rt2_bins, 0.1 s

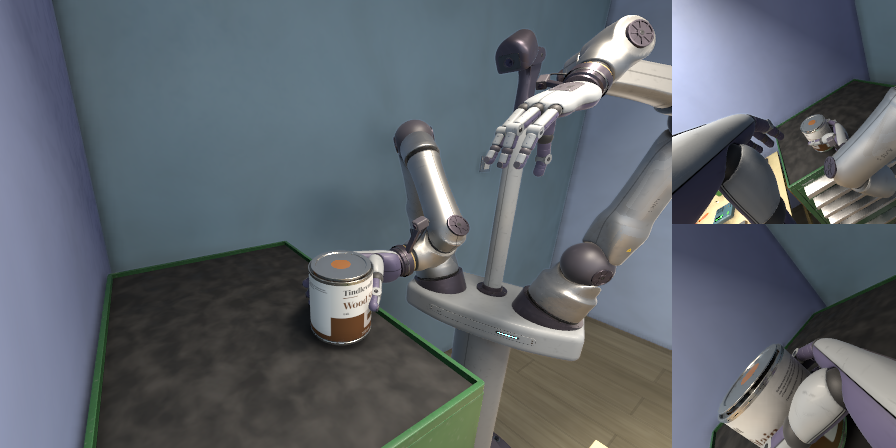R 610 -138 75, 95 21 -22, 21 -98 0, 104, tips 14 -9 136, 28 113 137, 5 110 137, -17 110 134. L 384 66 289, 12 -18 -98, -92 34 -18, 106, tips 17 20 132, 29 -123 132, 5 -124 133, -18 -124 129. Camera 993 139 343, -76 -58 -29, -61 80 1

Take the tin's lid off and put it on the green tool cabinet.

0 128 128 128 128 128 142 41 128 128 128 128 128 128 128 128 128 128 128 128 128 128 128 128 128 128 0 128 128 128 128 128 128 128 128 128 128 128 128
